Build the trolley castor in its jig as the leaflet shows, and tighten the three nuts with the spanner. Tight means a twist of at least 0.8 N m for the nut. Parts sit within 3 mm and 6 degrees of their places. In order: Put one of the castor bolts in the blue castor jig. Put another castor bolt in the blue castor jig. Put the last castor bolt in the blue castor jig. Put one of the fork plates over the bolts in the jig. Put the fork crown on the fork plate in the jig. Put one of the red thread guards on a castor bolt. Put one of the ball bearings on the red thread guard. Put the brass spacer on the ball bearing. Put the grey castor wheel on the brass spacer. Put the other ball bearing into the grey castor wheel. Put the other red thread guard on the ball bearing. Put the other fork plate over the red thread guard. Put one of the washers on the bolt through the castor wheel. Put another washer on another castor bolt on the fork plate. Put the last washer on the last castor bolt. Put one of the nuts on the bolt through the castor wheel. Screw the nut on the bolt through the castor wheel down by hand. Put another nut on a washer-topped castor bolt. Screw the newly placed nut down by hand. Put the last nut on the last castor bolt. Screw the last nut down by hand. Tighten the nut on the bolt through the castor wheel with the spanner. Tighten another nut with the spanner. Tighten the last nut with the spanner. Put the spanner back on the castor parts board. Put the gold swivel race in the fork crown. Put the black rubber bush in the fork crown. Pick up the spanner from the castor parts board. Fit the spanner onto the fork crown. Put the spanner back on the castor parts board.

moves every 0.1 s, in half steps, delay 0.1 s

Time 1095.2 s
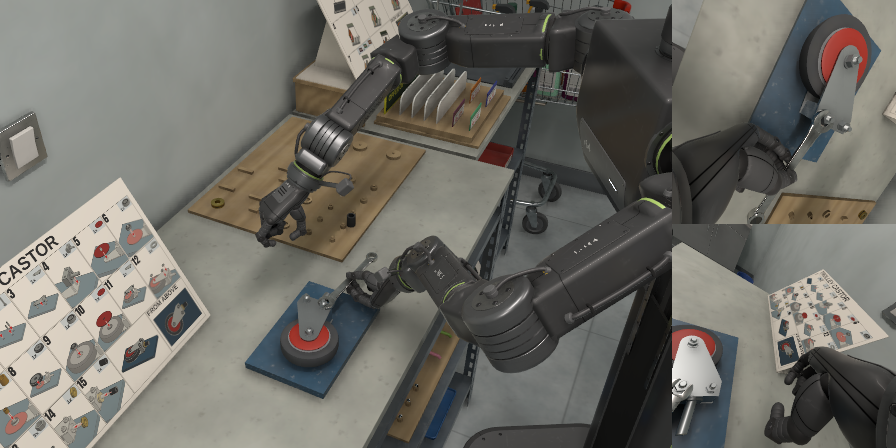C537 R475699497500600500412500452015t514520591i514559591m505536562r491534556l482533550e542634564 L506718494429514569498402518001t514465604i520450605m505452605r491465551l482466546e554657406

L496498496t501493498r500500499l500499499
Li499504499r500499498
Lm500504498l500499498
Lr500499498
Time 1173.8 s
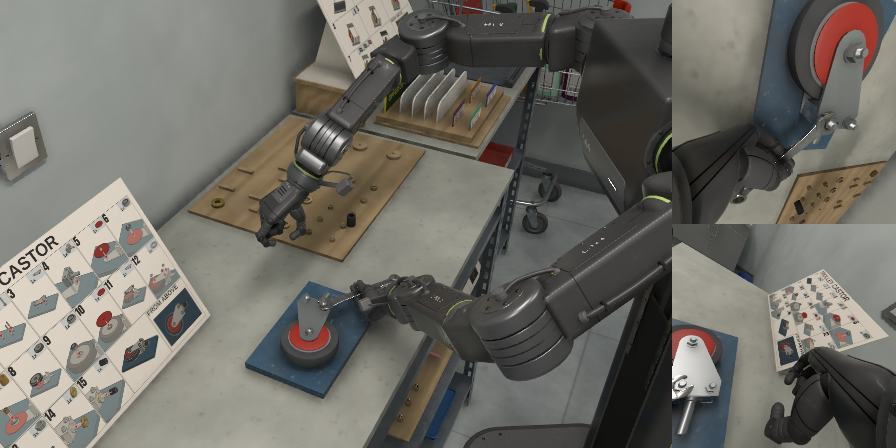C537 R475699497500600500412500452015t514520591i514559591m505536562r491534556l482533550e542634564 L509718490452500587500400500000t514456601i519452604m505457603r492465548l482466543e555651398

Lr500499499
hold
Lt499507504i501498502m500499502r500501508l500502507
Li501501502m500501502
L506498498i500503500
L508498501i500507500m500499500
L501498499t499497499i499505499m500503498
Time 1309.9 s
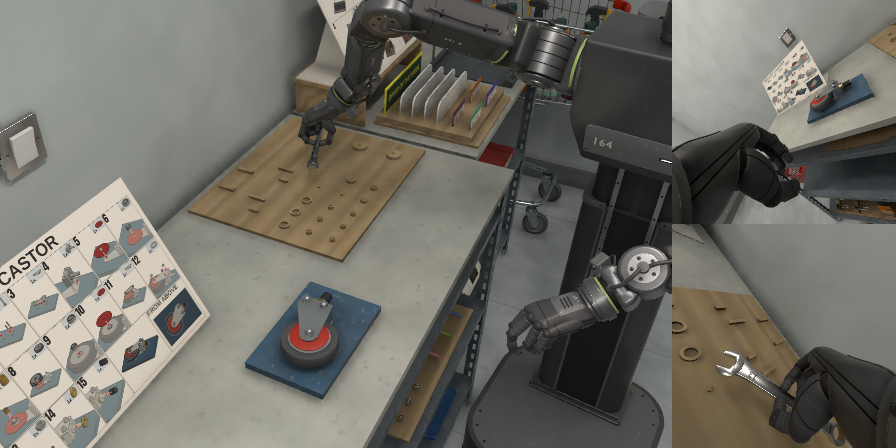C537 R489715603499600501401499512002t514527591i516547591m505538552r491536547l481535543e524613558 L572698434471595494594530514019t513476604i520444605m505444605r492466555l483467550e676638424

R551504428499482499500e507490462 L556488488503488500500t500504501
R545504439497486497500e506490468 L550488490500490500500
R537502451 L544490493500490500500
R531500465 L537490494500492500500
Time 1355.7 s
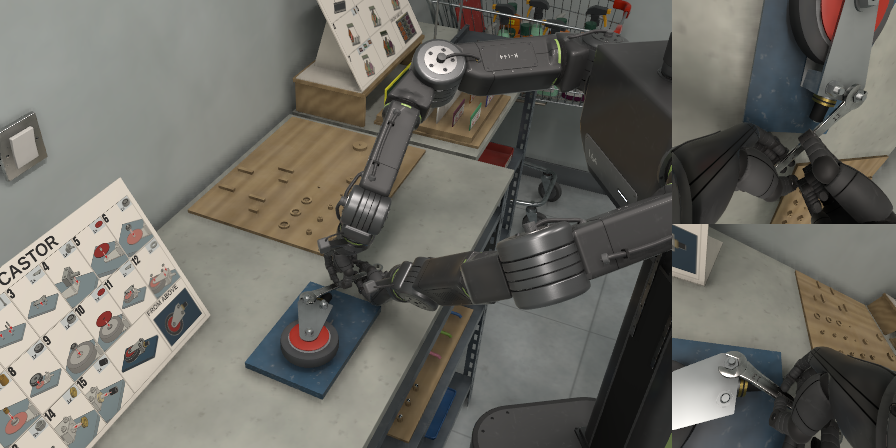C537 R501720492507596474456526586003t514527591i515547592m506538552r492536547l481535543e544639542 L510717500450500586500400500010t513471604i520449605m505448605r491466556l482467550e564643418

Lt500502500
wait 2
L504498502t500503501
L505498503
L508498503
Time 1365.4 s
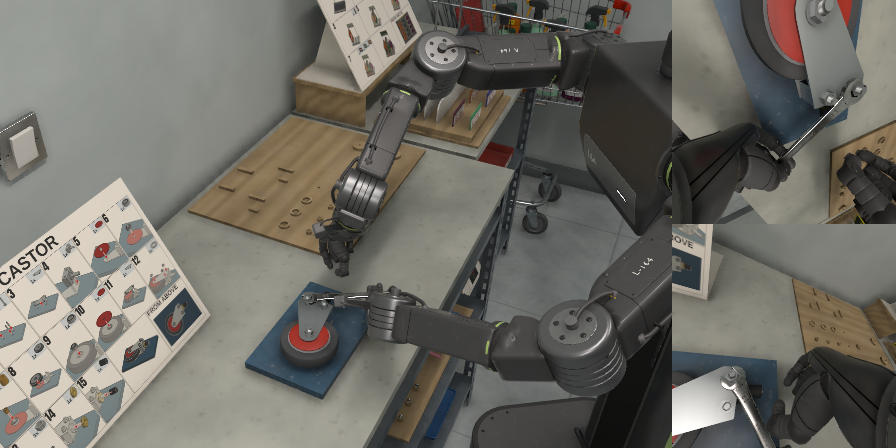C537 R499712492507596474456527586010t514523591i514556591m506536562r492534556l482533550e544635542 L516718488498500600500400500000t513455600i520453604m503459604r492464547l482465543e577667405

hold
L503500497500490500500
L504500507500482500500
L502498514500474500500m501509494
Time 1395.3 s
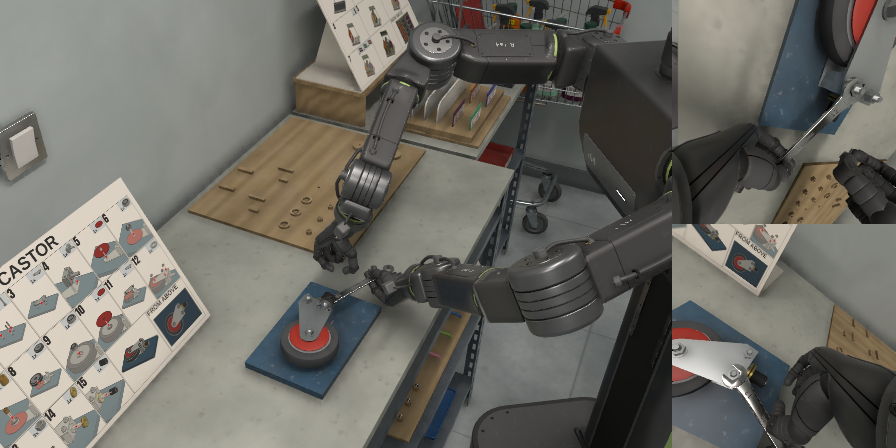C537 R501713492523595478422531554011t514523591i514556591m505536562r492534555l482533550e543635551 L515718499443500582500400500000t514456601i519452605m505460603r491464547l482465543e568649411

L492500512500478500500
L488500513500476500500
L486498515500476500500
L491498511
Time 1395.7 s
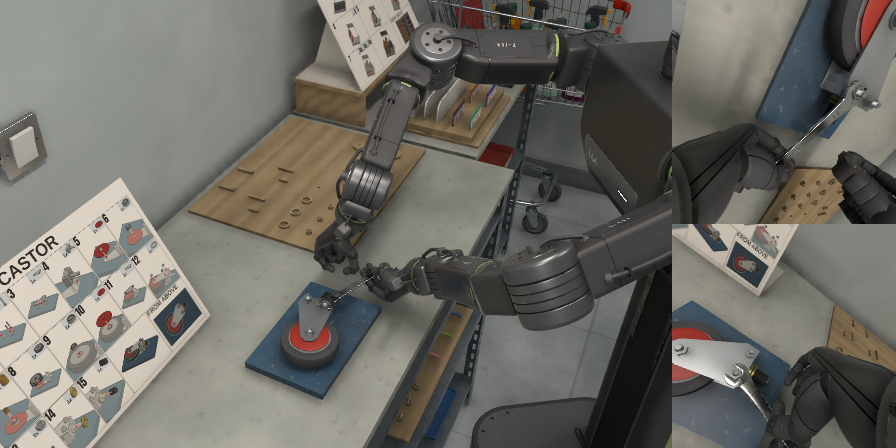C537 R501713491523595479422531554011t514523591i514556591m505536562r492534555l482533550e543635550 L513718501433500574501400500000t514456601i519452605m505461602r491464547l482465543e566649415

Lm499507496
Lt502485492i498511496m500505498
Lt501490495i499509497m500501500
hold
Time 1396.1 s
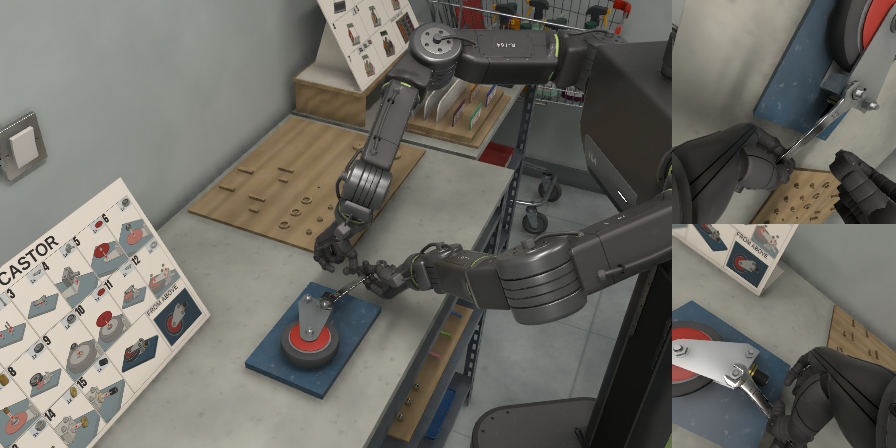C537 R501713491523595479422531555011t514523591i514556591m505536562r492534555l482533550e543635550 L512718502429500571500400500000t515456601i520451605m505463601r491464547l482465543e564650418

Lt500489494i498510496m499502499
hold
hold
Lt500496498i499506498m500499501
hold
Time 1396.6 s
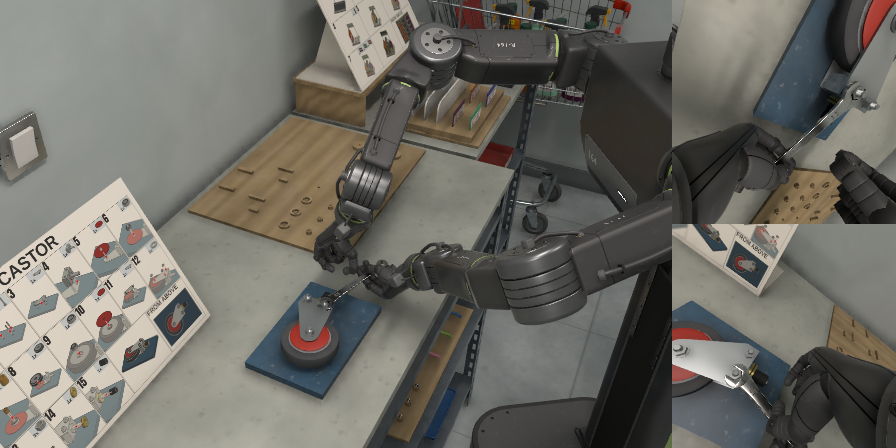C537 R501713491523595479422531555011t514523591i514556591m505536562r492534555l482533550e543635551 L512718502429500571500400500000t514456601i521452605m504463602r491464547l482465543e564650418

L501498501
Li498506498
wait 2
R508500501500508503500t500499500i500501500
R517502501498516504500e500492494
R523506501498522507500e500494494
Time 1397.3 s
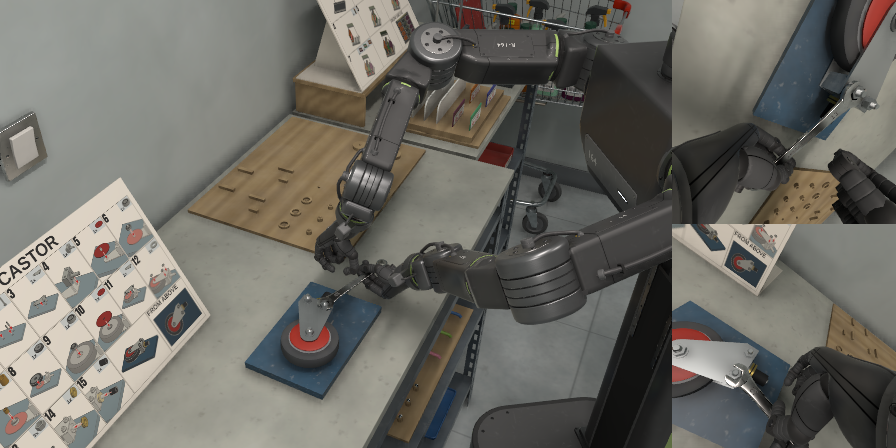C537 R502713491522595478423531556012t514522590i514557591m505536562r492534555l482533550e543635551 L512718502429500571500400500000t514456601i520452605m504463602r491464547l482465543e564650418

R523510501498526507500
R518516503498526507500
R515516502498522507500
R510512502
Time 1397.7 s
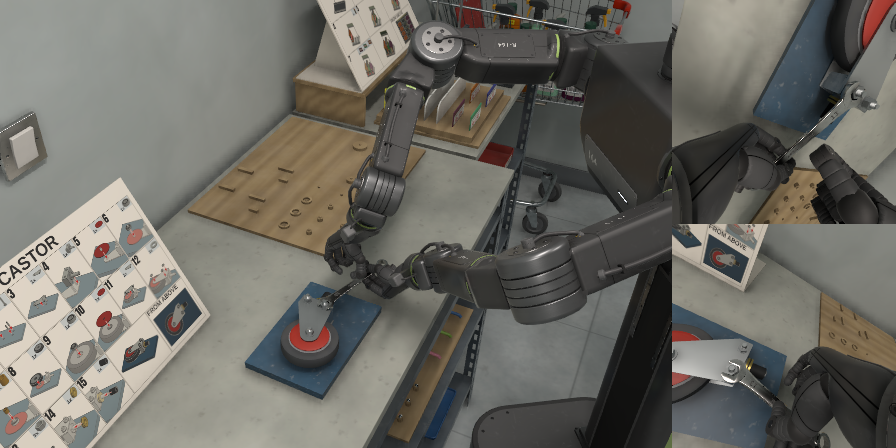C537 R505715492514596474431528567012t514522590i514557591m505536562r492534555l482533550e543634550 L512718502429500571500400500000t514456601i520452605m504463602r491464547l482465543e564650418

R506506500500506503500
hold
R503498500
hold
hold
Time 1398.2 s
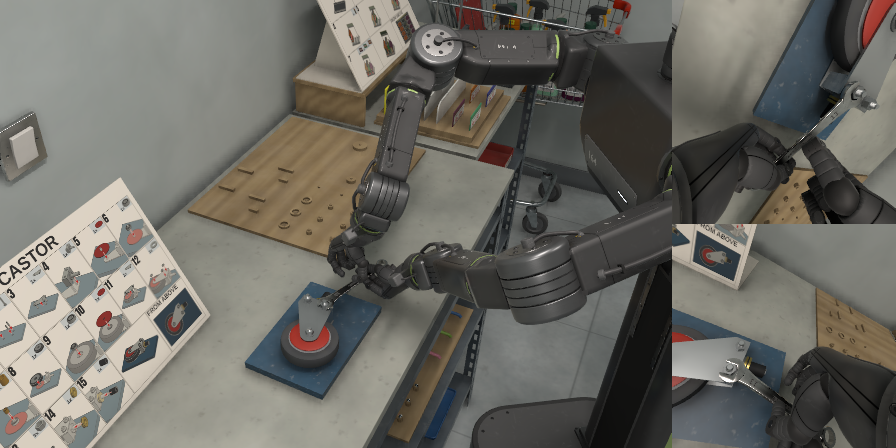C537 R505716491511596473434527570012t514522590i514557591m505536562r492534555l482533550e543635550 L512718502429500571500400500000t514456601i520452605m504463602r491464547l482465543e564650418

hold
R503506500
R506514500
R507520499
R507520499
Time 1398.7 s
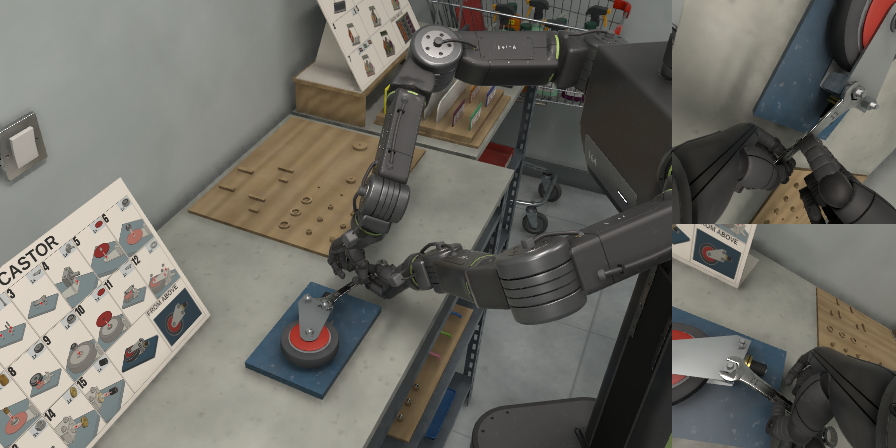C537 R506718491511596473434527570012t514522590i514557591m505536562r492534555l482533550e543635549 L512718502429500571500400500000t514456601i520452605m504463602r491464547l482465543e564650418

R506516500
R504510502
R504506502
R503502500
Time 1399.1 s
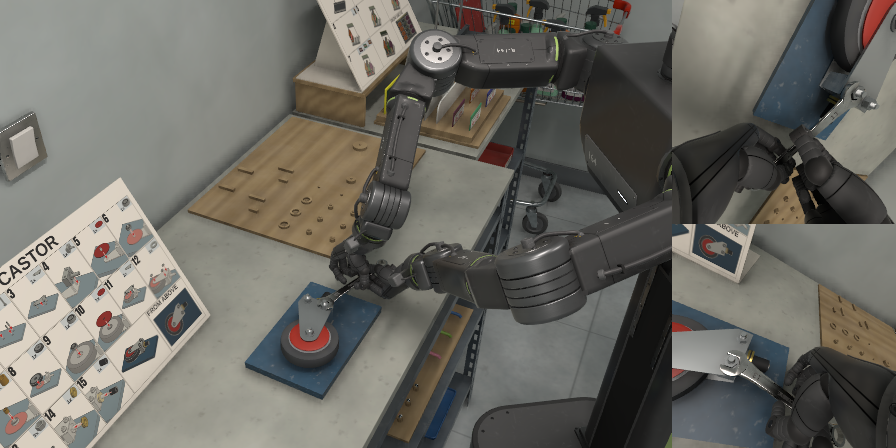C537 R506721491511596473434527570012t514522590i514557591m505536562r492534555l482533550e543637549 L512718502429500571500400500000t514456601i520452605m504463602r491464547l482465543e564650418

hold
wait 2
Rt500505500i500495500
hold
R501498501i500495500
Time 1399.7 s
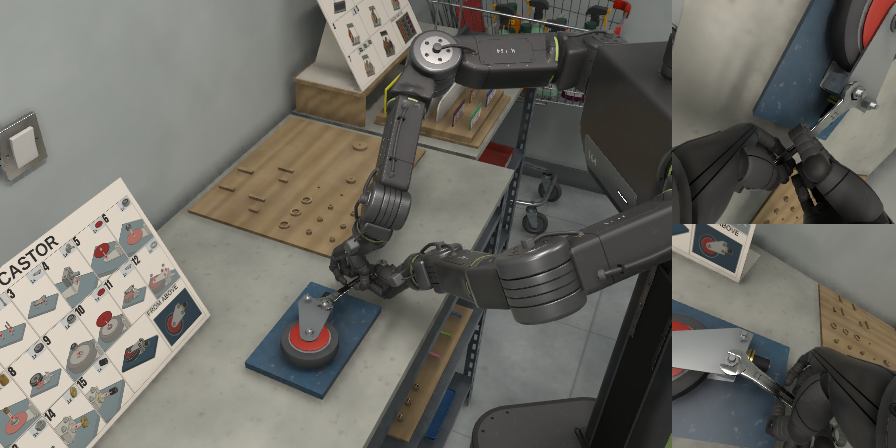C537 R506721491511596473434527570011t514523591i514556591m505536562r492534555l482533550e543638549 L512718502429500571500400500000t514456601i520452605m504463602r491464547l482465543e564650418

Ri501495500
Rt500498500i500495500
Rt500496500i500495500
Ri500495500
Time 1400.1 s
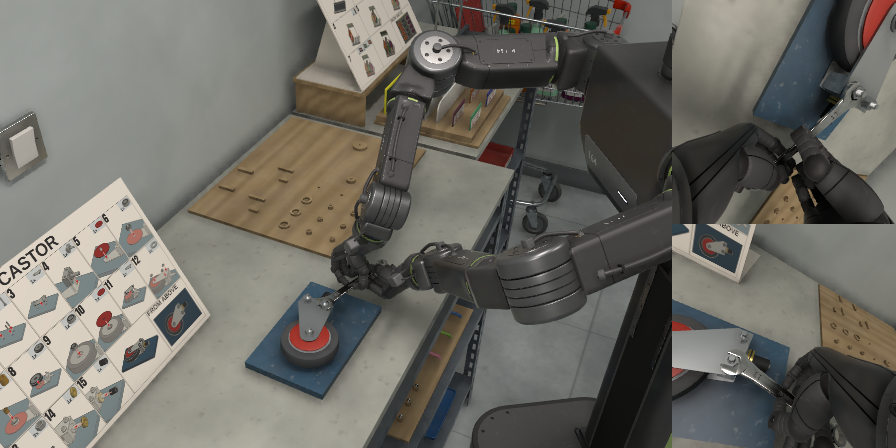C537 R506721491511596473434527570005t514526591i515550592m505536562r492534555l482533550e543638549 L512718502429500571500400500000t514456601i520452605m504463602r491464547l482465543e564650418

Rt500501499i500499499
Rt501505498i501497497m500501499r500500499l500500499
Rt501508497i501494496m501500497r500500497l500500498
Rt501507497i501493496l501500498
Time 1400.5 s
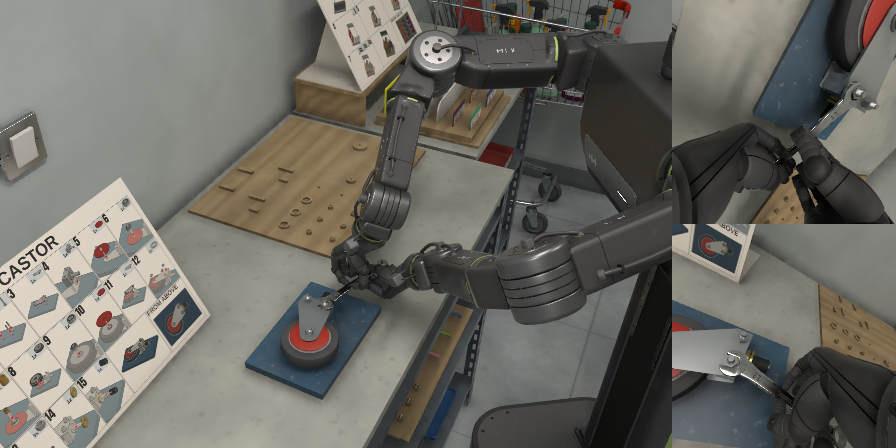C537 R506721491511596473434527570004t514525590i515548591m505536562r492534555l482533550e543638549 L512718502429500571500400500000t514456601i520452605m504463602r491464547l482465543e564650418

Rm500500497r500500498l501500498
Rt500507497i501493497m500500497r500500498l501500498
Rr500500498l500500498
Rt501507497m500500497r500500498l500500498 Lt500492497i498508497m500501500
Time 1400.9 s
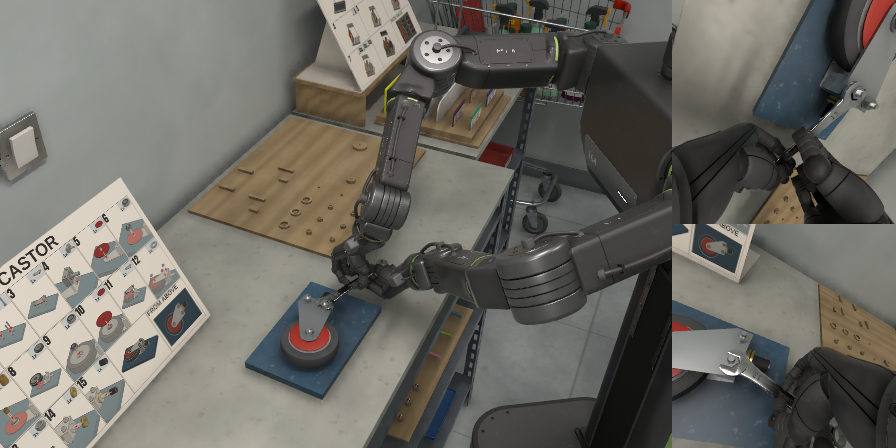C537 R506721491511596473434527570002t515526590i516547591m505536558r492534552l483533547e543638549 L512718502429500571500400500000t514456601i520452605m504463602r491464547l482465543e564650418

Rr500500498l500500498 Lt500490495i498509496m500502499
Lt500491496i498508497m500501500
Rm500501498r500501498l500501498 Lt500494497i499507497m501500500
Lt500497499i499503499m500500501
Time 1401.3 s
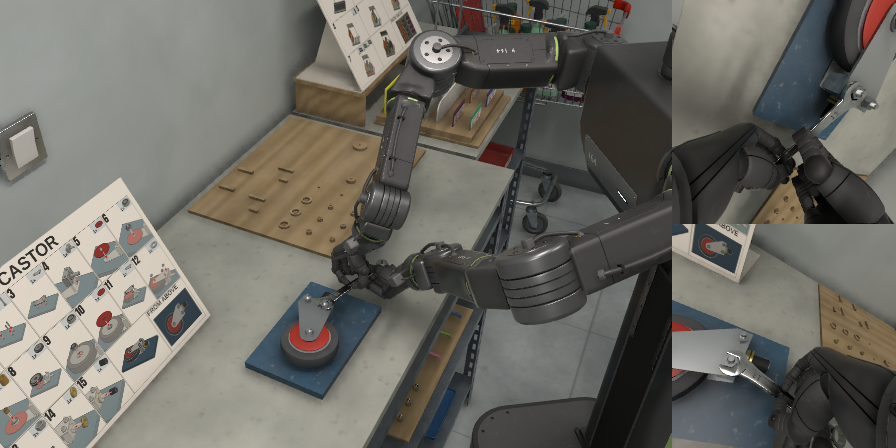C537 R506721491511596473434527570002t515526590i516547591m505536555r492534549l482533545e543638549 L512718502429500571500400500000t514456601i520452605m505463602r491464547l482465543e564650418

Lt499500500i500501500m499500500
Rm500501499r499501499l500501499 Lt499501500i499500500m500499500
Lt500502500i500499500m500498500
Lt500503500i500498499m500497500
Lt499504500i500498499m500496500
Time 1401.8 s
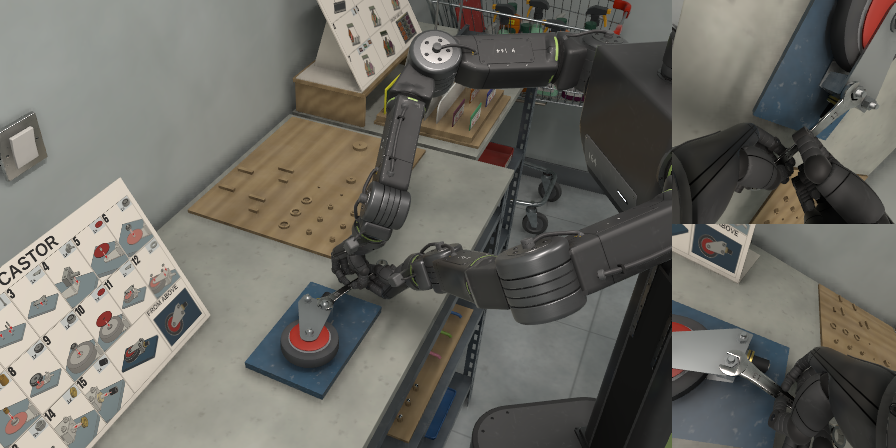C537 R506721491511596473434527570003t515526590i516547591m505538553r492535548l482535543e543638549 L512718502429500571500400500000t515457601i520449606m505463602r491464547l482465543e564650418

Lt499513502i500493500m500487502r500501503l500500502
Lt498515503i500495500m501486503l500501503
Lt498514503i500498500m501488503r500501506l501502505
L501498501t498512502i500502500l500501503
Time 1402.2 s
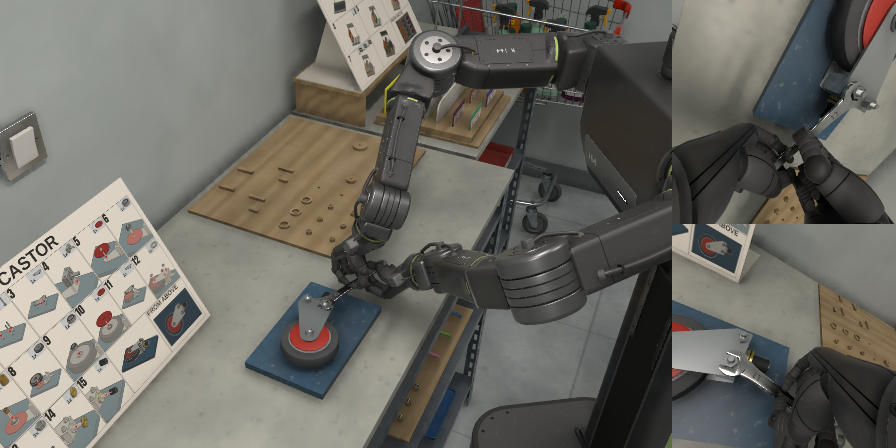C537 R506721491511596473434527570003t515526590i516547591m505538553r491535548l482535543e543638549 L512718502429500571500400500004t514465602i520444605m505452603r491465549l482465545e564650418

Lt499512502m500497501l500500502
Lt500512502r500500502l500500501
Lt501512502l501500501
Lt502510502r501500502l501500501
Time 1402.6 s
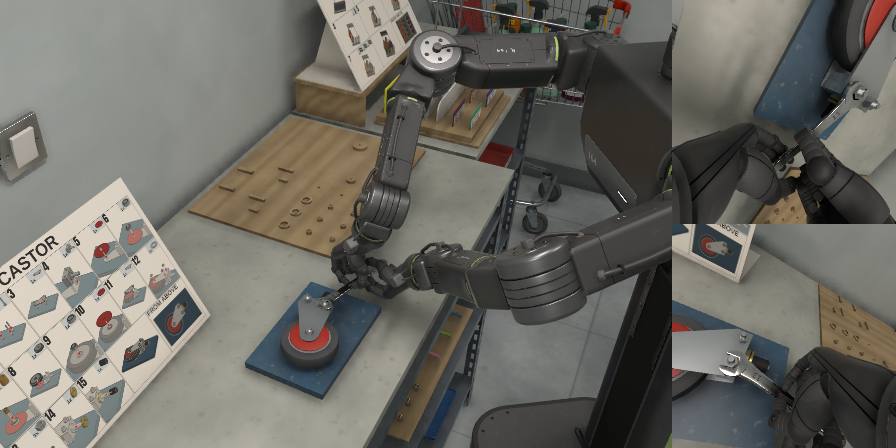C537 R506721491512596473434527570003t515526590i516547591m505538553r491535547l482535542e543638549 L512718502429500571500400500015t511473603i520446605m505446605r491465553l482467548e564650418

Lr501501502l500500501
Lt503507501r500501502l500500501
Lt504506501r500501502
Lt505505501
L504496499t505504501r500500501
L507496493t505504501
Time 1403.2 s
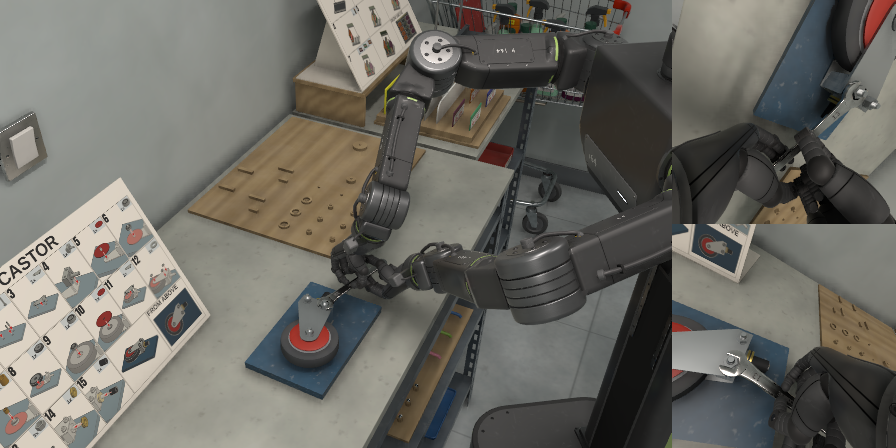C537 R506721491512596474434527570003t514527590i516547591m505538553r491535547l482535542e543638549 L512718502429500571500400500020t511478605i520446605m505446605r492467556l482467550e564650418

L512496489t505504501
L515500487t505503500
L518504484t502497499i499501500r500499499
L521508481t502490498i499503499m500503499r500500498l500500499
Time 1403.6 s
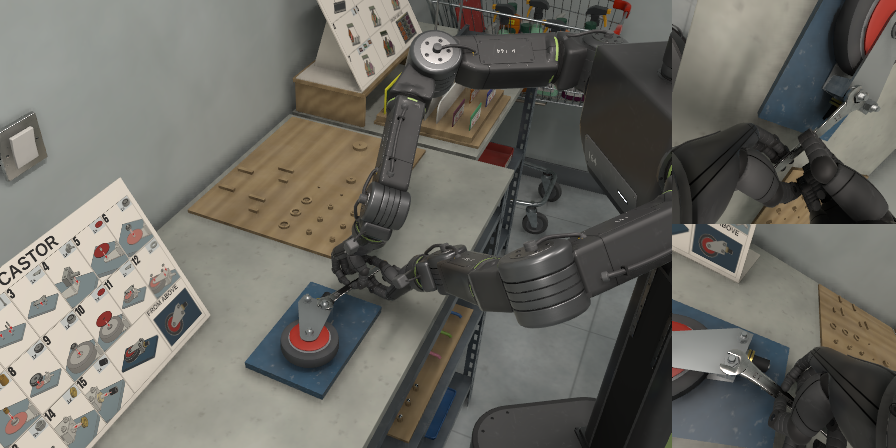C537 R506721491512596474434527570003t515526590i516547591m505538553r491535547l482535542e543638548 L514718501429500571501400500021t512479605i520446605m505446605r492467557l482467550e565650416

L523508477t500496499i500501500m500501500r500500499l500501500
L527506476t500493498i500503499m500503499r500500498
L528502475t501489496i499506498m500505498r500500497l501500498
L528500475t501489497
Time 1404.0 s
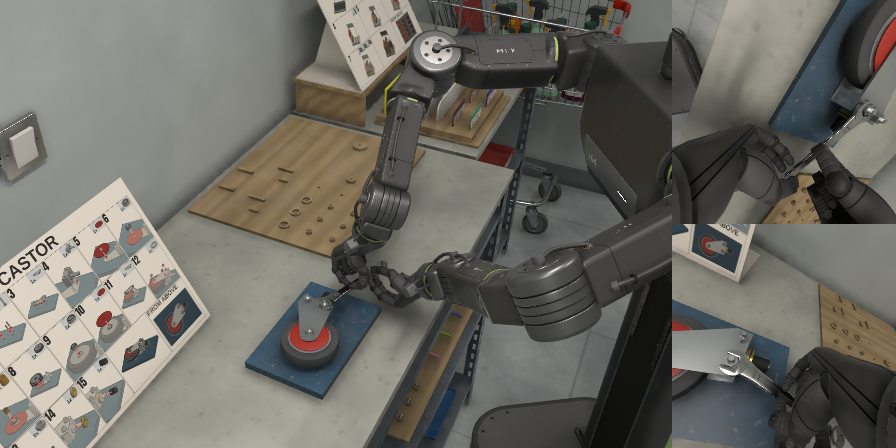C537 R506721491511596473434527570003t515526590i516547591m505538553r491535547l482535543e543638549 L518719497429500571500400500010t513471603i520449604m505448604r492466555l482468549e567651412

L522498480t499506502i500496501m500497501r500500502l500500501
Li501494502m500495502r500500502l500500502
hold
Rt500508496i501494498r500501499 Lt500504501r500500501l500500501
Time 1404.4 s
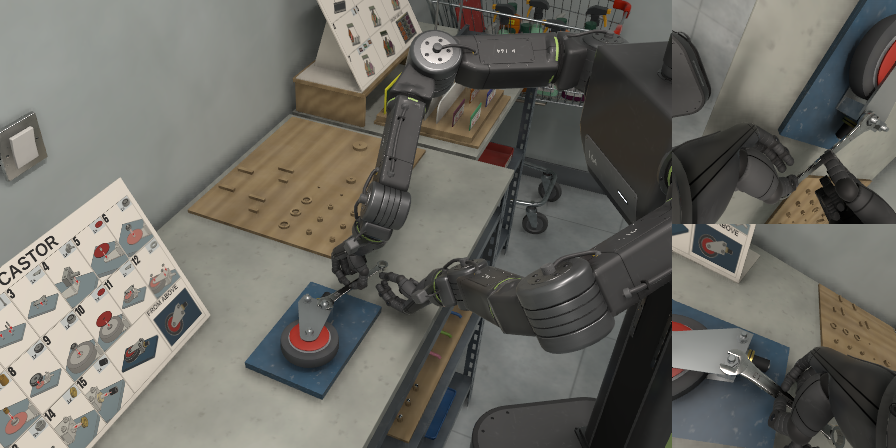C537 R506721491511596473434527570003t515526590i516547591m505538553r491535547l482535543e543638549 L521719494429500571500400500013t513473604i520447605m505447604r492466555l482467549e570651408

hold
hold
R500498503500496500500
R498498507500490500500
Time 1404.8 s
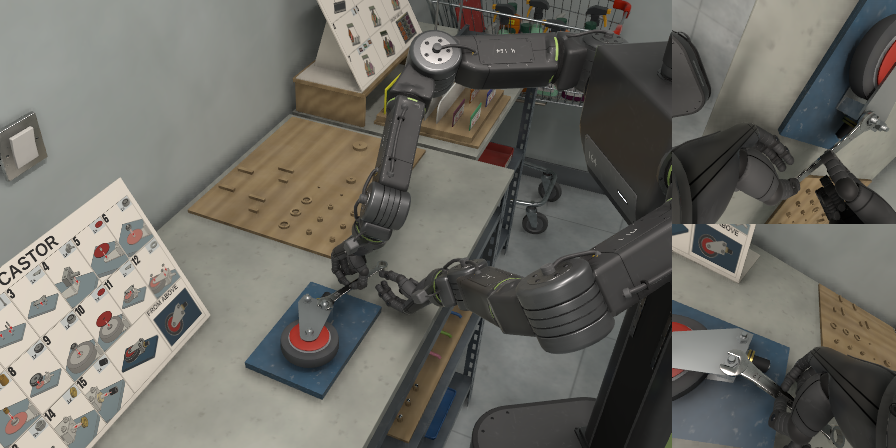C537 R506721491511596473434527570003t514527590i515547592m505538553r491536547l482535542e543638549 L521719494429500571500400500016t513475604i520447605m505447605r492467556l482467550e570651408

R499498511500488500500
R503498516500488500500
R506496519500490500500
R507492520
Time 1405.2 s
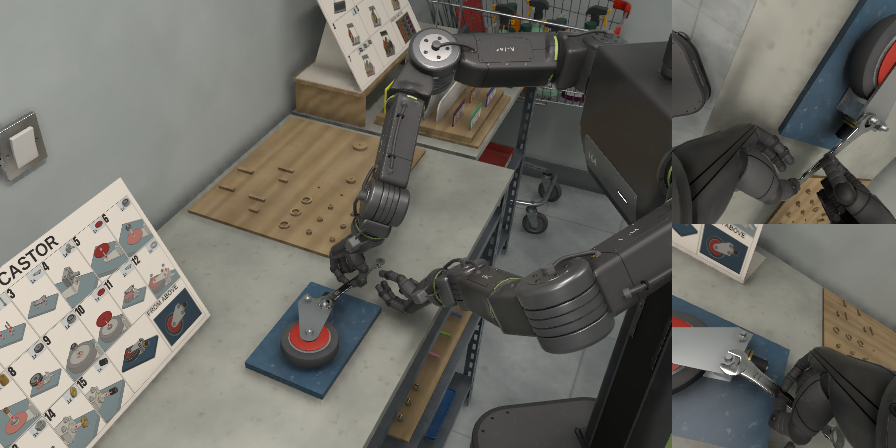C537 R506721493513596474429528565003t515527590i515547592m505538553r491536547l482535542e543637551 L521719494429500571500400500016t513475604i520447605m505447605r492467556l482467550e570651408

R510488520
R510484520e502484520
R512482519e502480517
R509478519
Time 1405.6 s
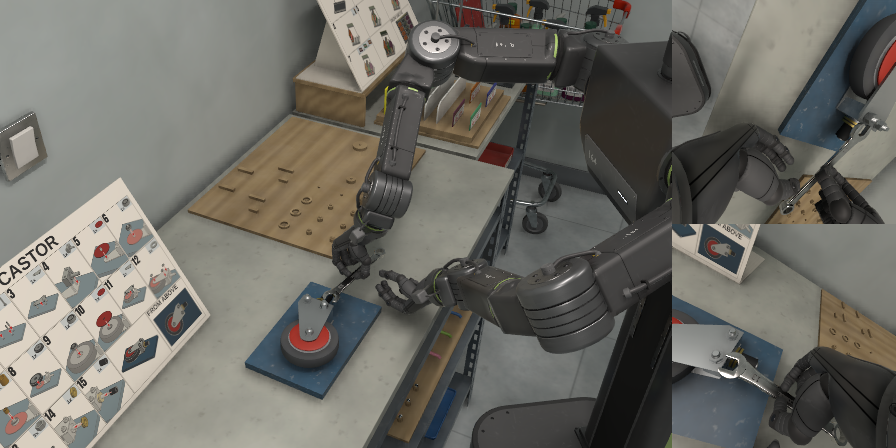C537 R507719497514596474428527564003t514527590i515547592m505538553r491536547l482535542e543635555 L521719494429500571500400500016t513475604i520447605m505447605r492467556l482467550e570651408

R508478515 L503500500
R506480510
hold
hold
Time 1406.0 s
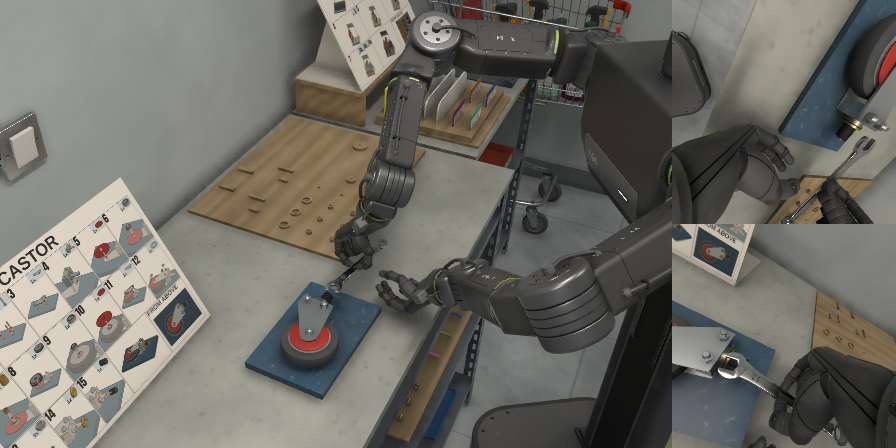C537 R508716499514596474428527564003t514527590i515547592m505538553r491536547l482535542e543632558 L521719494429500571500400500016t513475604i520447605m505447605r492467556l482467550e570651408

hold
hold
R505496512 L504496496t500506500i500494500m500494500
R508494527 L507492493t500512500i500488500m500488500
R514494543500498500500 L510488491
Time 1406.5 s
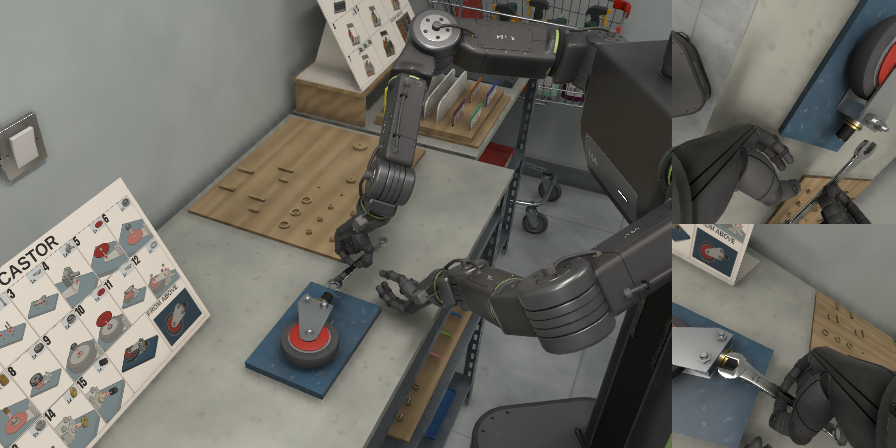C537 R508715500514596474428527564003t514527590i515547592m505538553r491536547l482535542e543632558 L521719493429500571500400500022t513478604i520443605m505443605r492467556l482467550e570651408

R519492555501494501500 L512484489
R523492568501484504500 L512482487
R523490578504472507500e520476573 L514480482
R526488587505462509500e528486592 L515480481
